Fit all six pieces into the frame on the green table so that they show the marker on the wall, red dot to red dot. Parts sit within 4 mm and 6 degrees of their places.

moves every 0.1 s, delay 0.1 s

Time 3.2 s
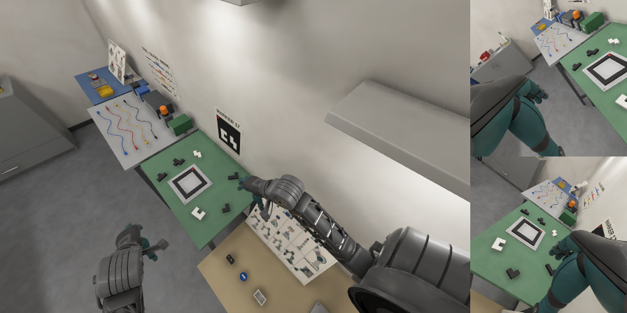C554 R511657313500600501432499573096t515488623i521606624m504606625r487607622e595646248 L422656272500600500568500427096t515512623i521394624m504394625r487393622e451650175 E457554

hold
Lm500502500
Li498500500m500519499r500511501
Li496500500m500544485r500542494
Li495500500m502554462r502563467
Lm502539457r503549448
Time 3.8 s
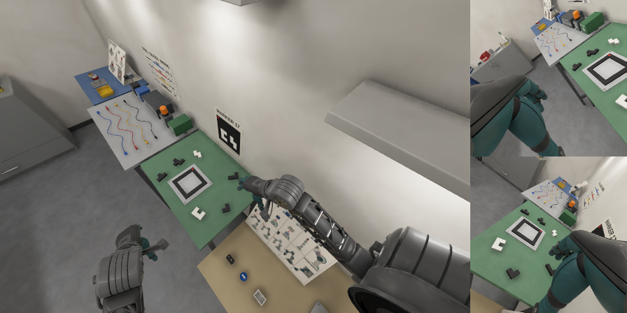C554 R511657313500600501432499573096t515488623i521606624m504606625r487607622e595646248 L422656272500600500568500427085t515512623i518395624m504429616r487425619e451650175 E457554

Li498500500m502516470r502521457
Lr501502478
Lm500501494r500500492
Lt500499500i500501500m500500496
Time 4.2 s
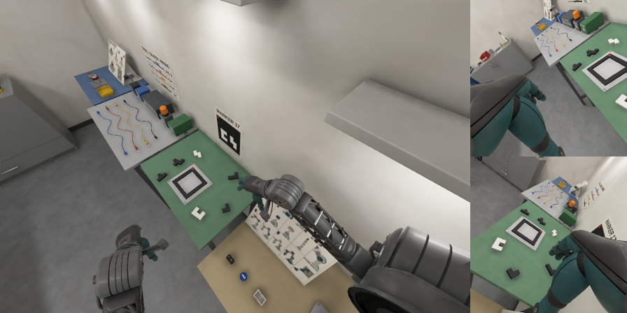C554 R511657313500600501432499573096t515488623i521606624m504606625r487607622e595646248 L422656272500600500568500427072t515512623i515395624m506456578r490460568e451650175 E457554

R498500498500497500500 Lt500488501i500511501m500500497
R494501494500492500500 Lt500485501i500513501
R488501487500483500500 Lt500487498i500515494
R481502479500473500500 Lt500489492i500514486
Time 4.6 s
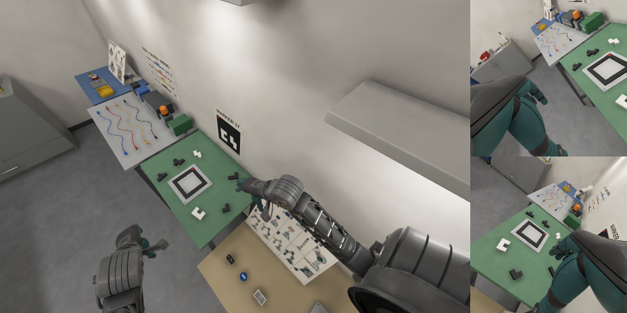C554 R509657311500600501426499567096t515488623i521606624m504606625r487607622e596646249 L422656272500600500568500427053t515499624i515407625m506456574r490460566e451650175 E457554

R477503474500467500500 Lt500489485i500507491
R475503473499466500500 Lt500493488i500503492
R479502478499471500500 Lt500497494i500500499
R486501485499480501500 Lt500497501i500506497m500500499r500500499
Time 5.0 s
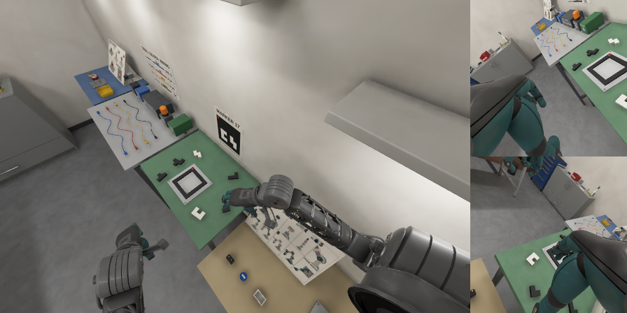C554 R500658300501600500403500526096t515488623i521606624m504606625r487607622e598644260 L422656272500600500568500427034t515487610i516419612m506456574r490460566e451650175 E457554

R493501491499490501500 Lt500499499i500501498m500501500r500499500
Lt500500498m500501500
R499500499500499500500 Li500498499m500500501r500500501
hold
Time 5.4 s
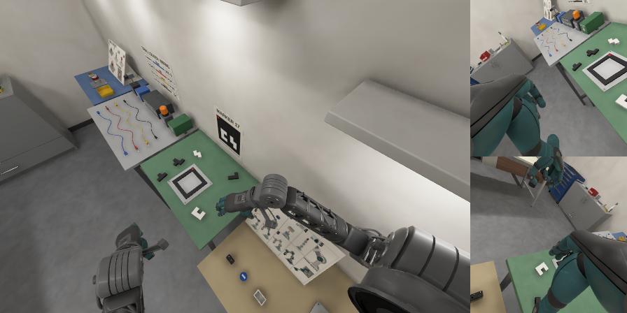C554 R497659297500600500401500513096t515488623i521606624m504606625r487607622e598643265 L422656272500600500568500427032t516486609i515420610m506457574r490459566e451650175 E457554

hold
B502500498
B506500491
R500499501 B511500482
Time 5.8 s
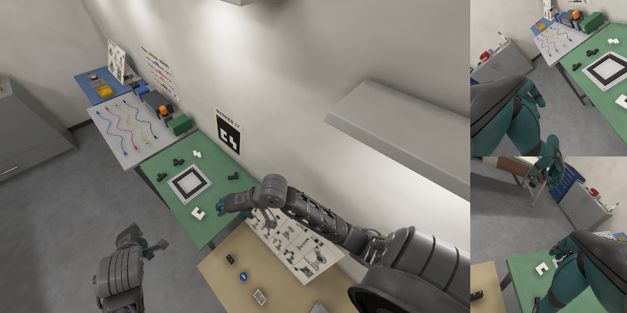C554 R497659297500600500401500512096t515488623i521606624m504606625r487607622e597643265 L422656273500600499568500427033t515486609i516420610m506457575r490460567e451650175 E457554

B517500474
B523501465
B529502457
B535502450
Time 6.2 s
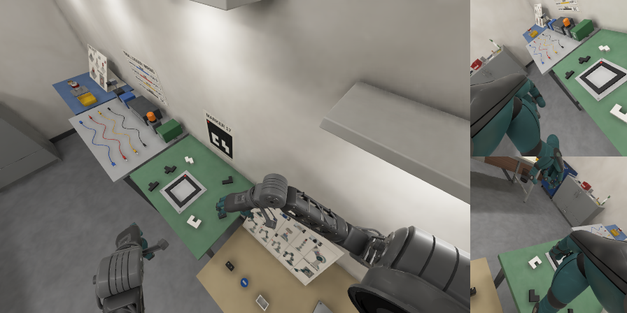C553 R501656302500600500401500514096t515488623i521606624m504606625r487607622e600641268 L425654279500600500567500425033t515486609i516420610m506457575r490460567e453648179 E457554

R500500501 B540504444
B544507437
B548510432
B552513427
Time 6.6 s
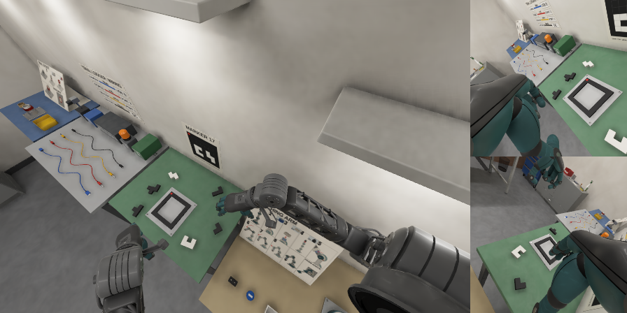C554 R502657303500600500401500515096t515488623i521606624m504606625r487607622e603642268 L427655280500600499566500425033t515486609i516420610m506457575r490460567e456648179 E457554

B555516424
B556520421
B555525419
B554529418
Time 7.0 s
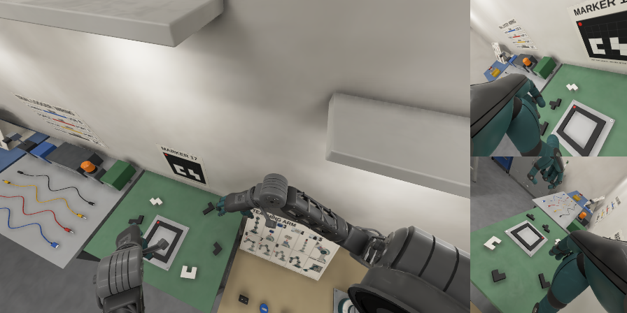C553 R501658303500600500401500515096t515488623i521606624m504606625r487607622e602642269 L426655281500600499566500425033t515486609i516420610m506457575r490460567e455649179 E457554

B553531419
B551534420
B546536422
B541537425
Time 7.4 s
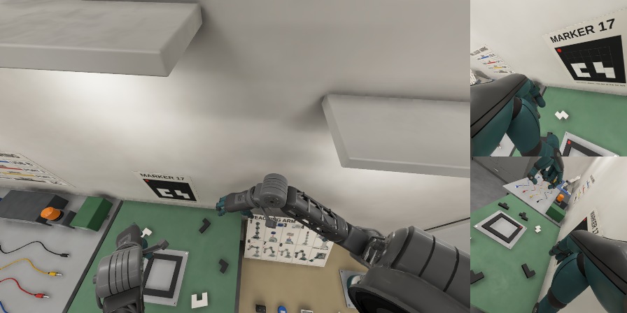C553 R499658302500600500401500516096t515488623i521606624m504606625r487607622e600643268 L424656280500600499566500425033t515486609i516420610m506457575r490460567e453650179 E457554

B536536429
B532535434
B527533440
B522530446
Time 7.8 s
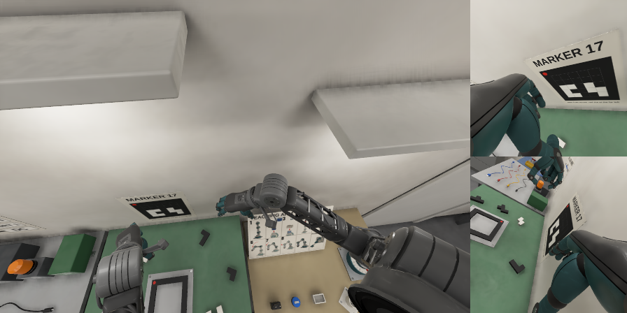C553 R505657300500600500401500516096t515488623i521606624m504606625r487607622e605642265 L429655278500600499565500424033t515486609i516420610m506457575r490460567e457649178 E457554

B517527453
B513523461
B510518469
B507513477
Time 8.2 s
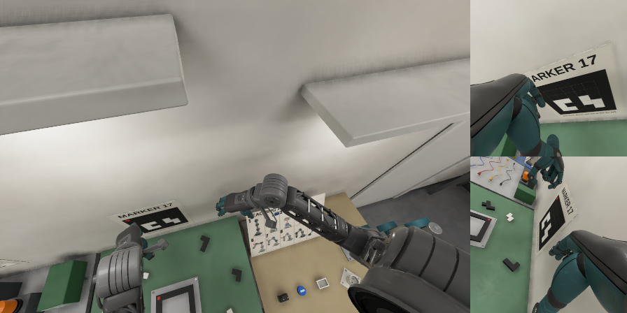C554 R502658301500600500401500515096t515488623i521606624m504606625r487607622e602643268 L427655278500600499567500425033t515486609i516420610m506457575r490460567e454649180 E457554

B504508485
hold
hold
hold
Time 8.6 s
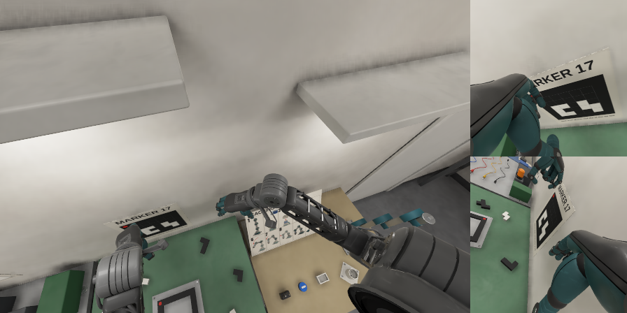C553 R501655298500600500401500512096t515488623i521606624m504606625r487607622e601640266 L426653274500600499568500427033t515486609i516420610m506457575r490460567e454647176 E457554

R500502500 L500502500 B500500499
R500508500e500508500 L500508500e500508500
R500516500e500517500 L500516500e500517501
R500523500e500522500 L500523499e500522500
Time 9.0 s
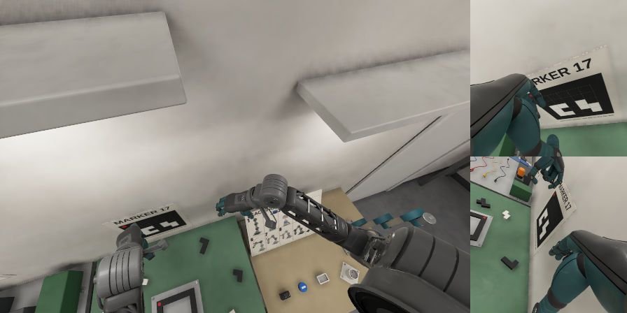C553 R501657298500600500401500512096t515488623i521606624m504606625r487607622e601640266 L426655274500600500568500427033t515486609i516420610m506457575r490460567e454647176 E457554

R500526500e501521498 L500526500e501522498
R500525500e501520498 L500525500e500521498
R500521500e500520499 L500521500e500520500
R500519500e500520500 L499519500e500520501
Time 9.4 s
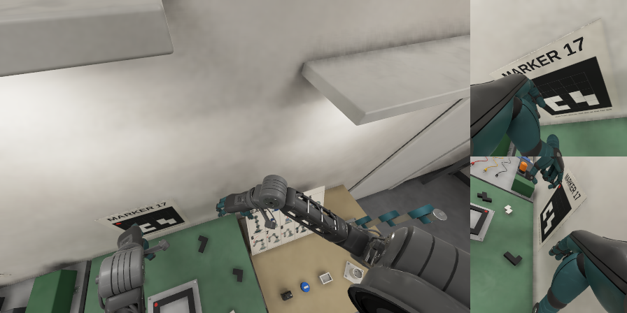C553 R498656301500600500401500514096t515488623i521606624m504606625r487607622e599638267 L423654278500600500567500426033t515486609i516420610m506457575r490460567e450645179 E457554

R500519500e500520501 L500519500e500520501
R500516500e499520502 L500516500e499520502
R500509500e498516503 L500508500e498514503
hold
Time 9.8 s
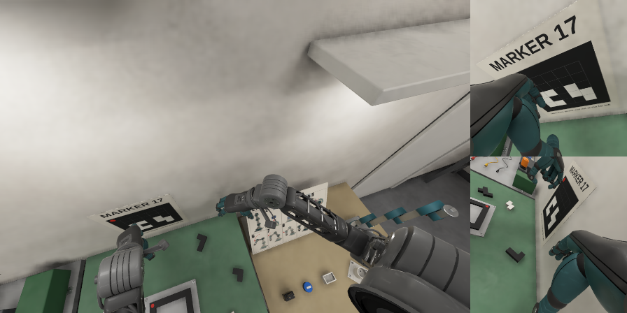C554 R502659299500600500401500512096t515488623i521606624m504606625r487607622e603642266 L427657274500600499568500427033t515486609i516420610m506457575r490460567e456649176 E457554

hold
R500500500
hold
hold
E506511
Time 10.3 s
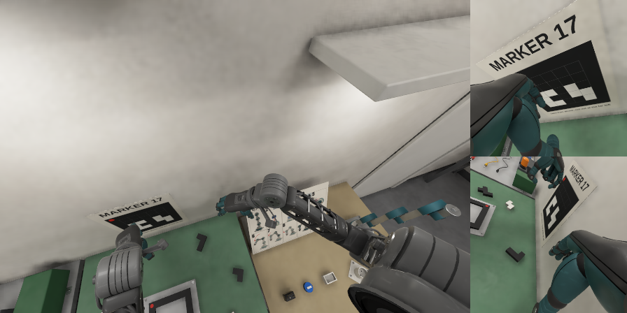C553 R501652302500600500401500512096t515488623i521606624m504606625r487607622e602637270 L427650277500600500568500427033t515486609i516420610m506457575r490460567e455644180 E457554

E518533
E529555
E532560
E524545
